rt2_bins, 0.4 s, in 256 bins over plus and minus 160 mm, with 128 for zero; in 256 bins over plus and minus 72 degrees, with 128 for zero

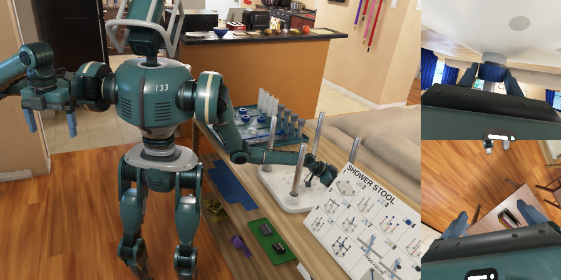R 377 -178 478, 0 0 -100, 0 100 0, 110. L -131 793 64, 6 86 -50, -100 7 0, 56. Base. Camera 1116 373 909, -87 -12 -48, -16 99 4

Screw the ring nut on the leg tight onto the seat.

0 128 128 128 128 128 128 0 128 128 128 128 128 128 151 128 128 128
